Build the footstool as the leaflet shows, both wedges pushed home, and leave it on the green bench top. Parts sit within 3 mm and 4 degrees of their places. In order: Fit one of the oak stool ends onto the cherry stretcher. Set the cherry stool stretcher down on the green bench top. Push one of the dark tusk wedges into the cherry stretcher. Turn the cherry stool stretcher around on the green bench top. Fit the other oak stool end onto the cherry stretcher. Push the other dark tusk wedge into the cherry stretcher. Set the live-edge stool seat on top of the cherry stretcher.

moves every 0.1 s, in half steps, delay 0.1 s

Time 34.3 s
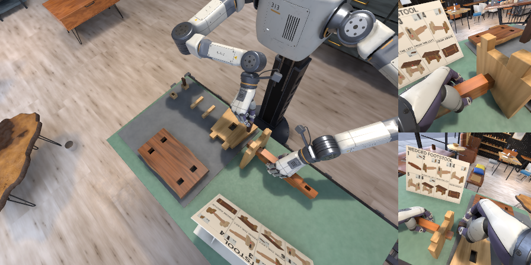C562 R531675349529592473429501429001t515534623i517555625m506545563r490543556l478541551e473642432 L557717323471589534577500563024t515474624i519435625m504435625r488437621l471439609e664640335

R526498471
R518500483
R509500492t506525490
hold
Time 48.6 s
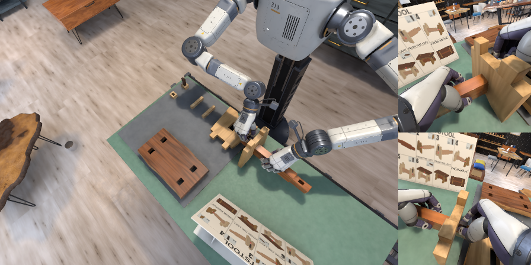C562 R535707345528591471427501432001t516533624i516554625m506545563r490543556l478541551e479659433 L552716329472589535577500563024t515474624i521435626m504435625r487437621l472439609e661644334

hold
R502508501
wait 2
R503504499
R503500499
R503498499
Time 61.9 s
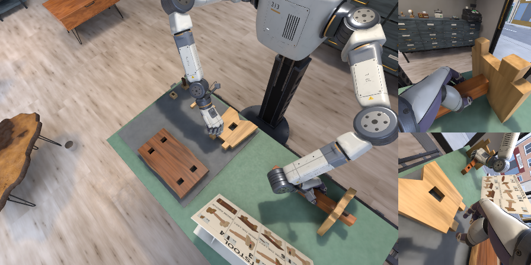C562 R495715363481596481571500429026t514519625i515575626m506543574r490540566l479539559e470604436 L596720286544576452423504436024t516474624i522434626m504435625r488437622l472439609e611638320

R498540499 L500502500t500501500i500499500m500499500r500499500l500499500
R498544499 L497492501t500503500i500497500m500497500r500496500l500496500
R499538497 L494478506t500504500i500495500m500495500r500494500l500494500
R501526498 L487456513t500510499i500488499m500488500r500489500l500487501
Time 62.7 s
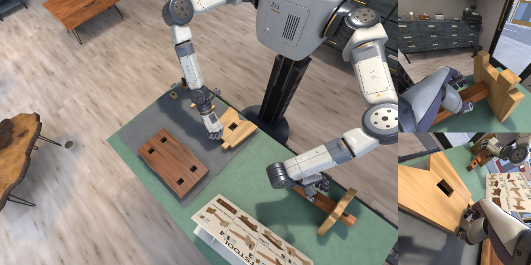C562 R495725363481596481571500429018t515524625i515572626m506543574r490540566l479539559e468615436 L593710289543576452423503436047t515485624i521422625m504423625r487424622l472423609e614633319

Rt500505500i500494500 L487474508503472505500t500499500e484480499
Rt500501500i500498500 L487484506504458508500e479484500
Rt501515495i502484495m500500499r500501499l500500499 L486486504505448510500e481494500
Rt503531488i505470488m500500497r500500497l500500497 L486488504506442513500e489506501
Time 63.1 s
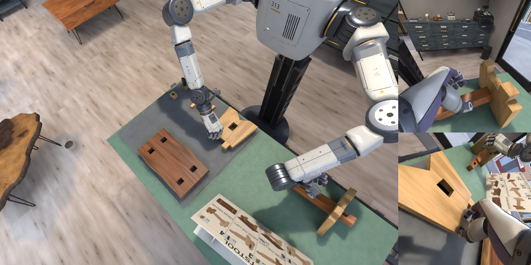C562 R495725363481596481571500429013t515528625i515568626m506543574r490540566l479539559e468615436 L591704291548578461435502424045t515483624i521423625m504423625r487423622l472421610e612629319

Rt505540480i507461480 L489488503506440513500
Rm500500497r500500497l501501497 L488492505505438512500
Rt505540480i508461480m500500497r500500497 L490494505502438513500
Rm500500497r500500497l501501498 L490494505502438513500
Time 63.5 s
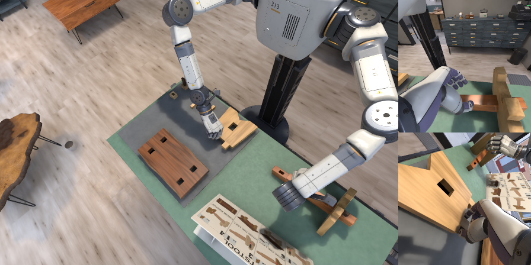C562 R495726363481596481571500429010t515530624i515566625m506543571r491540563l479540556e468616436 L588702293553584485470502405045t515483624i521423625m504423625r487423622l472421610e611631319

Rm500500497r500500497l500500498 L492496506499436515500
L491500508499436515500
R503496499m500500497r499501497l500500498 L491502508498438514500e543500497
R501486498503502497500 L492502506496438513500
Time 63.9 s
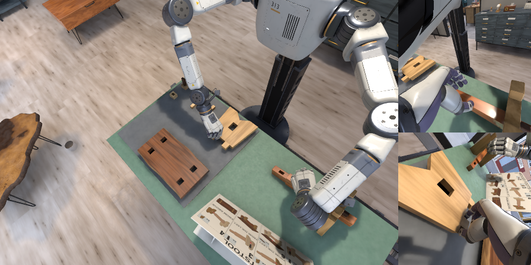C562 R495726363482596481571500429009t515530624i515566625m507544567r491540559l479540554e468616436 L586701295547588506511501401045t515483624i521423625m504423625r487423622l472421610e616633319

R499474496504500495500m500500497l500501498e511468491 L494502506496440513500
R496456494507500492500e510460495 L496502507496444511500
R494448494509500490500m500501498r500501499l500501499e508458501 L498504508495450509500
R493434496514502488500e513446500 L496504507493452508500
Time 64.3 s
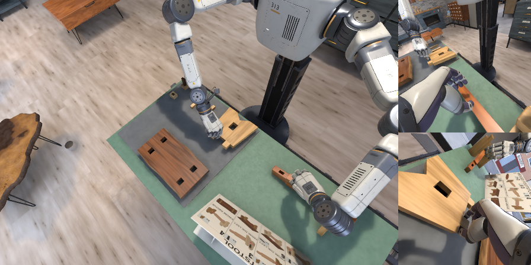C562 R495723362484597483571499429009t515531624i515566625m507544564r490541557l478541552e469611435 L584702297535592519546501411045t515483624i521423625m504423625r487423622l472421610e627632320

R496414499519502481500e516434503 L496504507493446508500
R503390503525502476500m500501500r500502499e515428511 L496504505493440508500
R517382514528500471500e510434522 L500504506491438508500
R527384526531500470500e501448530 L498502506491436508500
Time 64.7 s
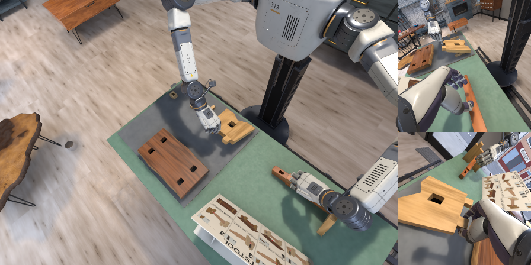C562 R494709362493600493570499429010t514531624i515566625m507545563r490542556l478542551e472600436 L582703298523594525573500432045t515483624i521423625m504423625r487423622l472421610e640631322

R538396538531500468500e490466537 L498502508492436506500
R541408541529502468500e483484539 L498504508492436504500
R537422535530500466500e479504531 L500506506493438502500
R527430526529500468500e481516521 L501508504495436503500
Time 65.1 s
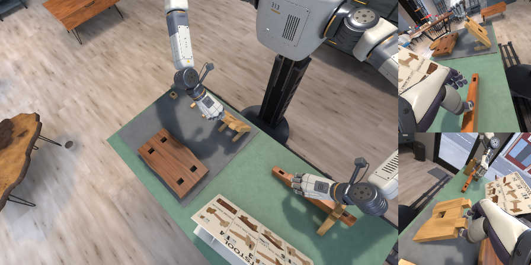C562 R502686370514598515571501429010t512531624i515567625m507545563r490543556l478542551e470592443 L581703299507596526596501474045t515483624i521423625m504423625r487423622l472421610e656629328

R518438516529500469500e482526511 L501512503495436503500
R515448511525500475500e485528508 L501516503497436501500
R512458508520500477500 L501514503497436501500
R508468507514500482500t509539481 L502514501498438499500
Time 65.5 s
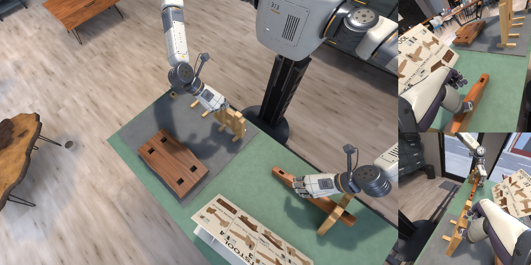C562 R506674374532589532570501429010t512531624i515567625m507545563r490543556l478542551e467595446 L581706300495597524599501516045t515483624i521423625m504423625r487423622l472421610e667627335

R504478506510502489500e493514502 L503514503500442500500
R503486503506500494500e492516504 L502514501499450502500
Re494512504 L501512503499460502500
R500496500501500496500 L499508502500468500500
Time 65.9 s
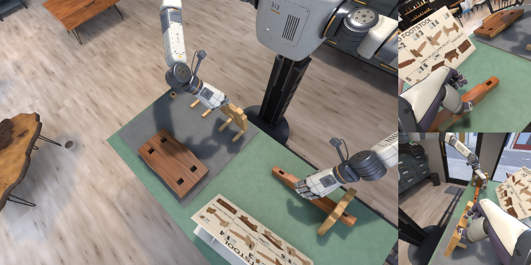C562 R508670376539584539570501429010t516530624i515567625m507545563r490543556l478542551e466598446 L581708300486597519585502552045t515483624i521423625m504423625r487423622l472421610e673626339

L502504501500478500500
L503502499500486500500
hold
hold
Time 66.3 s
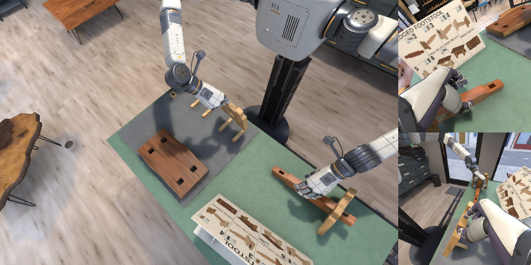C562 R508669376540583540570500429010t517530624i515566625m507545563r490543556l478542551e466599446 L581709300483597517576502565045t515483624i521423625m504423625r487423622l472421610e674626340

hold
R503498497498504499500 L500508500
R508498494498510499500 L499518502500498500500
R516496490497518501500t503539480 L499534502503496499500
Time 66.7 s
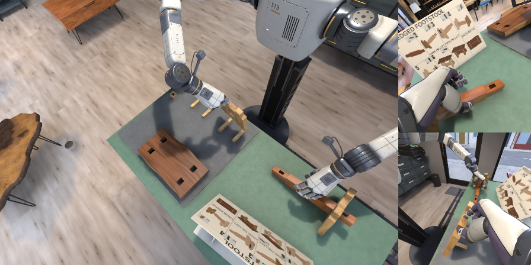C562 R508670376540583539570500428010t517530624i515566625m507545563r490543556l478542551e466599447 L581710300483597517575502566045t515483624i521423625m504423625r487423622l472421610e674627340

R521498486497524503500 L498544499503494499500
R528496480496532505500 L498546499
R533496475494538504500 L500540500
R538496474494542506500 L502528501
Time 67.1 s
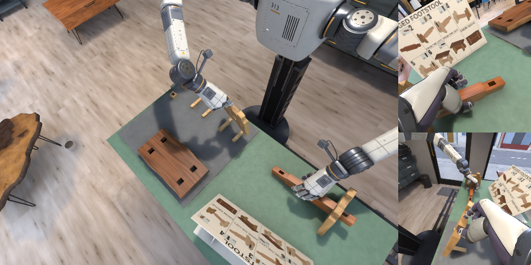C562 R512670373543585532558501419010t516531624i515567625m507545563r490543556l478542551e466596449 L581717300483597517573501568045t515483624i521423625m504423625r487423622l472421610e671628338

R537496476494540506500 L502518501500498500500
R526496483497526503500e526454492
R511498493497512501500e530456485
Re531460483
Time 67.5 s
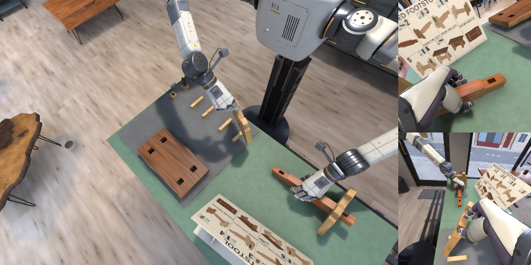C562 R518669368546587519538500408010t516531624i515567625m507545563r490543556l478542551e469588449 L581722300483597517573501568045t515483624i521423625m504423625r487423622l472421610e669629337

Re528466484
Rt503538481i508459479e531468481
Re534468480
R508496496499506502500 Lt500495500i500505500m500505500r500505500l500504500
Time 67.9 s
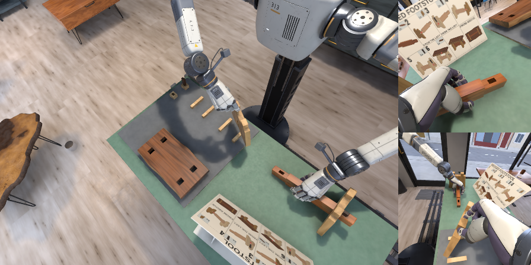C562 R519670367546587517536499407010t516531624i515567625m507545563r490543556l478542551e475581446 L581722300483597517573500569045t515483624i521423625m504423625r487423622l472421610e669629336

R521496486497522503500
R533496477494536504500e504490506 Li500505500m500505500r500505500
R540496475494542506500e508490502 Lt500496500i500505500m500505500r500505500l500504500
R540496473494544506500 Li500505500m500505500r500505500l500504500
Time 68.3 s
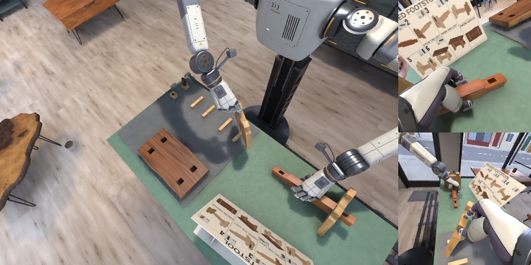C562 R521670365546588512528499404010t515531624i515567625m507545563r490543556l478542551e479577444 L581722300483597517573500569037t515479624i521428625m504427625r487427622l472425610e669629336

R542496474494544506500 Lt500496500i500505500m500505500r500505500l500504500
R540496473494544506500 Lt500496500i500505500m500505500r500505500l500505500
R540496473494542506500 Lt500496500i500499500m499500500r500505500l500505500
R540498473494542506500e525502468 L500500500t501488497i500506498m500503499r500503499l500506500
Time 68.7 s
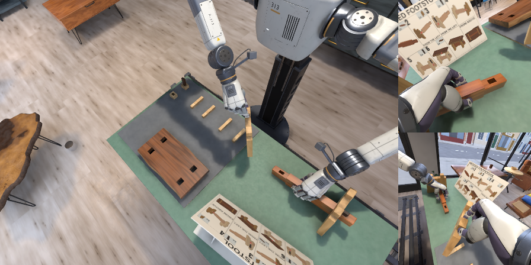C562 R530669359542590494495496400010t515531624i515567625m507545563r490543556l478542551e483574442 L581722300483597517573501569028t515476624i521433626m504433626r487434622l472430610e669629336

R542498474494542506500e518514464 Lt502472490i499514495m500507497r500504499
R542498474494544506500e518522457 Lt504460482i499522492m501511495r501506498
R540496473493544508500e518532451 Ll500503499
R541496471493544508500e520542445 Li499522492m500512496r501507498l501504499
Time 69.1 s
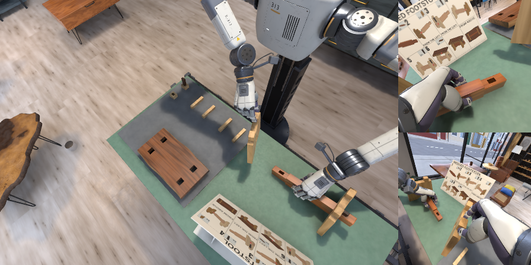C562 R538670353535592480468492406010t515531624i515567625m507545563r490543556l478542551e488575435 L581722300483597517573501568024t515473624i521434625m504434625r487435622l472435610e669629336

R543498472493542508500e522552440
R541500471494540506500e529556438
R538502473496538507500e534554440 Lm501512495
R536510472496534507500e538562441 L503498499502500501500
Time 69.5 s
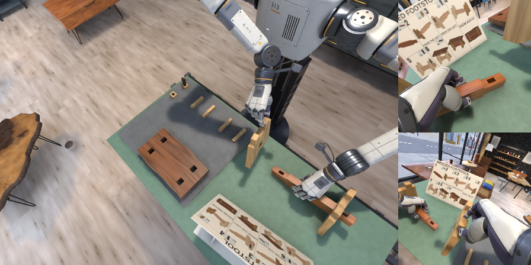C562 R546670347523592469443487419010t515531624i515567625m507545563r490543556l478542551e493584424 L581722300483597517573501568024t515473624i520434625m503434625r488435622l472436609e669629336

R539526471496526505500e534578442 L505494497503500503500
R543546466495518503500e527602444 L506488496507498504500
R542562461497510503500e521624450 L509482492508498507500
R539568464e519630460 L509480490510498509500
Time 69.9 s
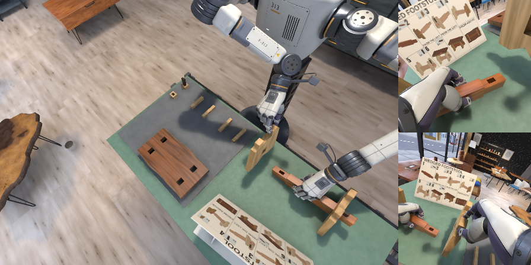C562 R553675341514592464429484431010t515531624i515567625m507545563r490543556l478542551e499599413 L581721300482596520574500568024t516473624i520434625m504434625r488435622l472436609e669629337

R531564470e517614474 L511478491510498509500
R521550480498500499500e511584487 L509478492510498509500
R511536491499500497500e504556493 L508478494510498509500
R503520499502500494500e495542503 L509478492508498509500e509498505
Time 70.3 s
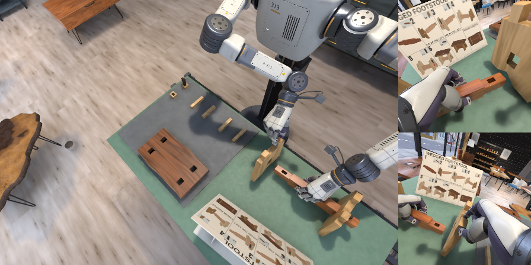C562 R559687334513592464428483433010t515531624i515567626m507545563r490543556l478542551e502621407 L582717298476594526573500568024t516473624i520434625m504434625r488435622l472436609e671628338

R498510499507500492500e482542511 L508478494508500509500
R496506501511500487500e482548511 L506480494508500509500
R499508502513500485500e480552515 L506484496508500507500
R501508498513500485500e488546511 L503490497505498504500
